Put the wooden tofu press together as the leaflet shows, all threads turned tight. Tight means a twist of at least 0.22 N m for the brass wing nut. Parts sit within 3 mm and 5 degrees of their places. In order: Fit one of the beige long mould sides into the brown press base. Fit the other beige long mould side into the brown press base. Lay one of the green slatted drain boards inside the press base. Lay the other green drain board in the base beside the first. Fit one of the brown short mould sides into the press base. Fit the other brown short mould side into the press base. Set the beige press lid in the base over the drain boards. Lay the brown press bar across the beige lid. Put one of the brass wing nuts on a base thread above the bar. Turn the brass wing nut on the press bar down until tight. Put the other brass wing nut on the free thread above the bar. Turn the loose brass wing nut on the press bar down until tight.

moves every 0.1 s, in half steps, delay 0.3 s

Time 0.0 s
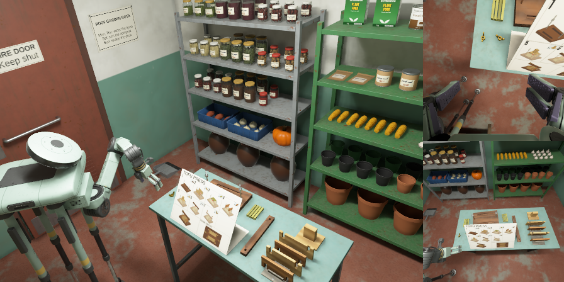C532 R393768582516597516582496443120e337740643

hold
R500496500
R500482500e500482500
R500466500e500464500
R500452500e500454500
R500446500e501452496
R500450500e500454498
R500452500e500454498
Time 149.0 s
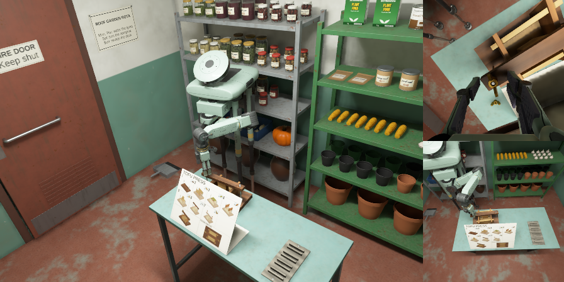C532 R465785628501600500533500406054e539734679

R500500500500500500465
hold
hold
hold
hold
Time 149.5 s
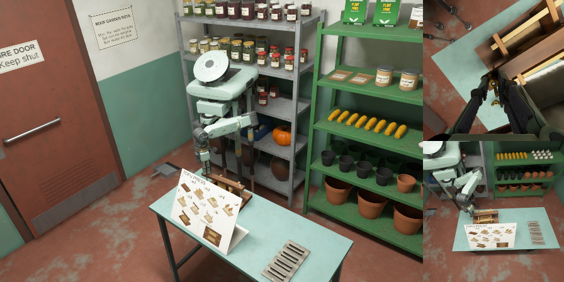C532 R465785628501600501533500406018e539734679

hold
hold
R501500497500546500500
R501500497500592500500e507544480
R501500497501612502500
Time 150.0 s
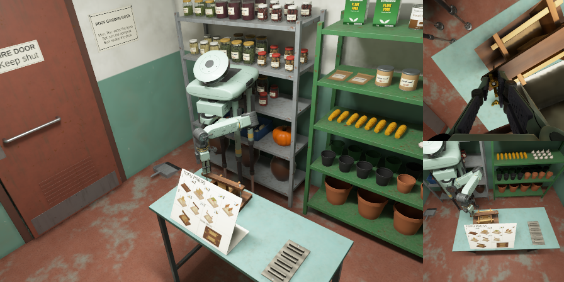C532 R465785628501600501533500406017e539734678

R501500497501614502500
R499500498501616502500e503520494
R499500498500618500500
R499500498500616500500e501498502
R499500498501618502500e499502498
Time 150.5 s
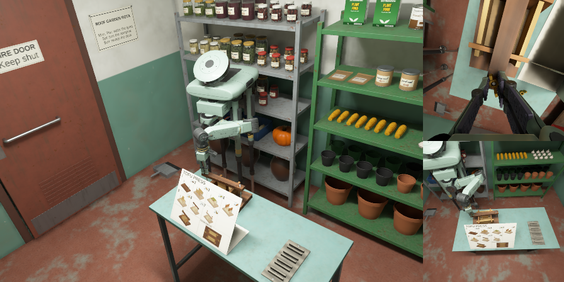C532 R465785628501600501452501412017e540743674

R499500498501616502500e500492504
R500500500501616502500
R500500500500616500500e502496504
R500500500500616500500e500500500
R500500500501614502500e499492503
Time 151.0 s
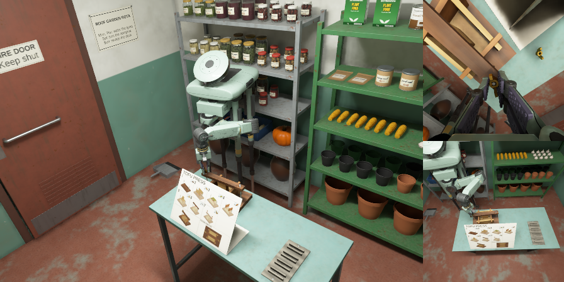C532 R465785628501600500400501498017e540743674

R500500500502614499500
R500500500502614499500e501506497
R500500500503616501500e499502498
R500500500502618499500e498494501
R500500500502616499500e500500500
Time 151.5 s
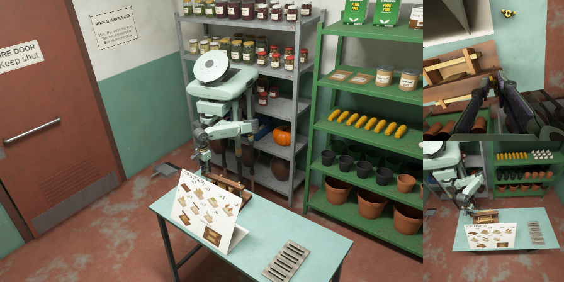C532 R465785628501600500439501579017e540744674

R500500500502616499500e501498502
R502500499502614499500e500498500
R502500499502616499500e501496502
R502500499502616499500e499500498
R502500499502616499500e500498500
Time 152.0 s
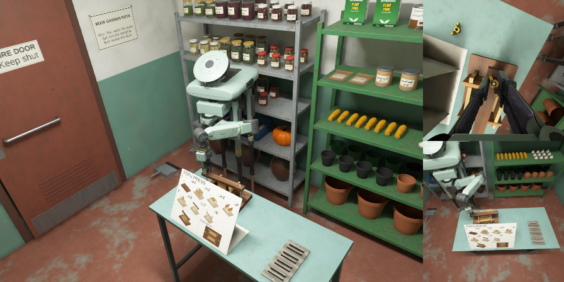C532 R465785628500600500547500588017e540744674

R502500499502614499500e499500498
R502500499502614499500e498496501
R502500499502616499500e499500498
R502500499500614500500
R502500499500610500500
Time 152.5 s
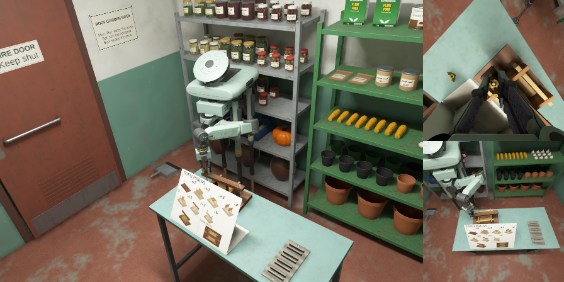C532 R465785628500600500600500503017e540744674

R501500497500586500500
R501500497500550500513
R501500497500522500500
hold
hold
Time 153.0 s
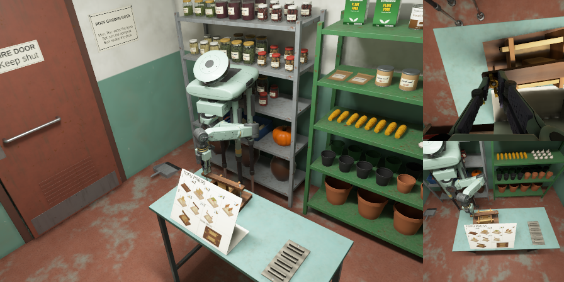C532 R465786628500600500565500424017e540749672

R500500500500500500500
hold
R500500500
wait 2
R500500500500456500524e501476511
R500500500500412500500
R501498502499392498500
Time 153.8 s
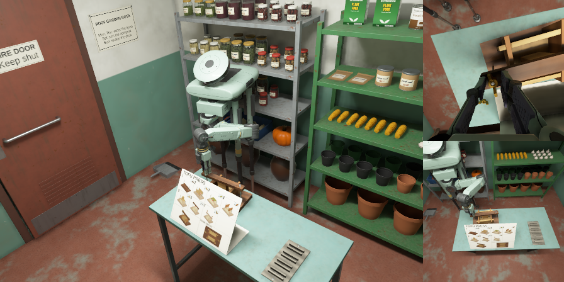C532 R465786628500600500560500420030e540751671

R500498500500392500500
R500500500500392500500
R500500500500390500500e496454523
R500500500499390498500e495458521
R500500500497390499500e499482510
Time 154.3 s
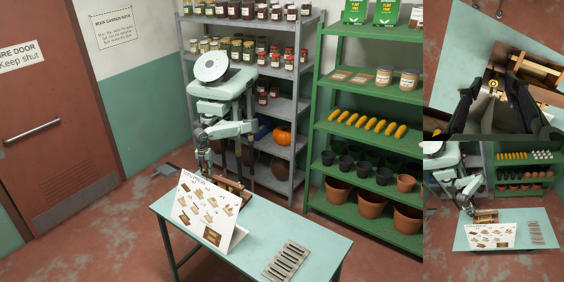C532 R465785628501600500595499469047e540742675

R500500500498390501500e502496504
R500500500500390500500e502504499
R500500500500390500500e501506497
R500500500500390500500e502504499
R500500500500390500500e502502499
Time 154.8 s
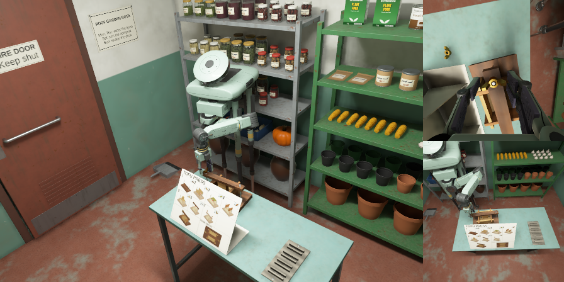C532 R465785628501600500572500570054e539735678

R500500500500390500500e501498502
R500500500499388498500e500500500
R500500500499390498500e502498504
R500500500498390501500e501500502
R500500500498390501500e501500502
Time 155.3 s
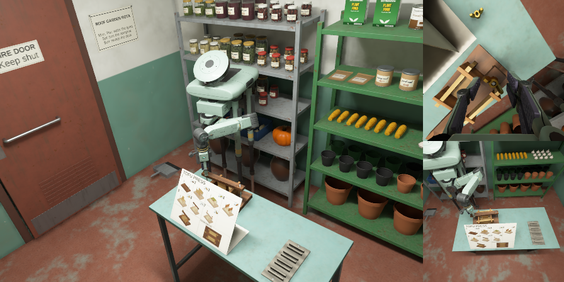C532 R465786628500600501480499598054e539736678

R500500500500390500500e501506497
R500500500500392500500e498498501
R500500500500390500500e501504497
R500500500500390500500e498494501
R500500500500390500500e499502498
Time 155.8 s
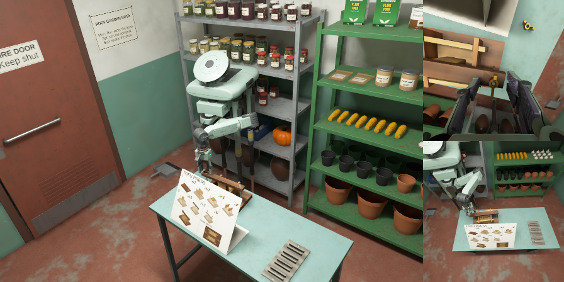C532 R465785628500600500407500537054e539736678

R500500500499390498500e499494503
R500500500500390500500e499502498
R500500500500390500500e499494503
R500500500500390500500e502504499
R500500500500388500500e499494503
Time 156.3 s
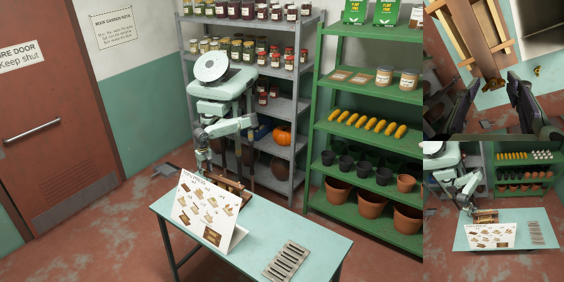C532 R465785628500600500413500451054e539735678

R500500500500390500500e500502500
R500500500499400498500e499496503
R500500500500436500500
R500500500500474500500
hold
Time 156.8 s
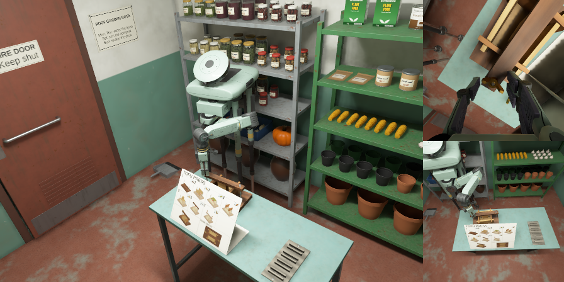C532 R465786628500600500504500400054e539735678

R500500500500500500460
R500500500500502500460
R500500500500500500460
R500500500500500500460
R500500500500500500460
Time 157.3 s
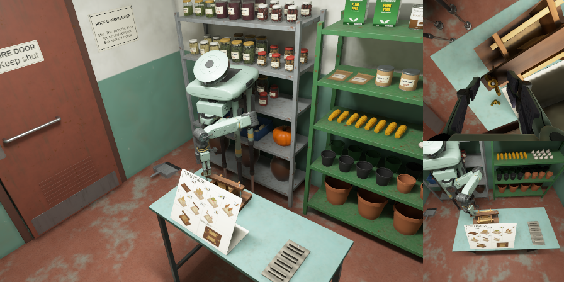C532 R465786628500600500533500406053e539734679

hold
hold
hold
hold
hold
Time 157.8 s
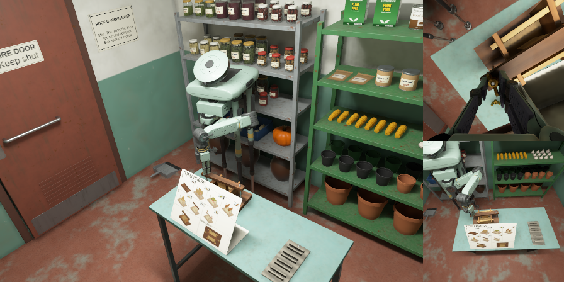C532 R465786628501600501533500406018e539734679

hold
hold
R501500497500546500500
R501500497500594500500
R501500497500616500500
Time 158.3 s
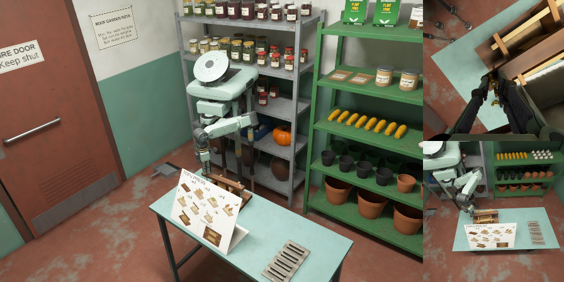C532 R465786628500600501533500406017e539734679

R501500497500616500500e505550477
R499500498501618502500e504532486
R499500498501616502500e502514495
R500500500500618500500e500500500
R500500500500618500500e500500500
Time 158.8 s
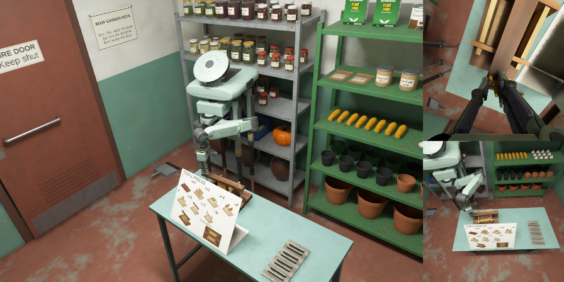C532 R465786628501600500461501408017e540742675

R500500500501616502500e497498499
R500500500501616502500e500502500
R500500500500614500500e500500500
R500500500500618500500e499502498
R500500500502618499500e500498500
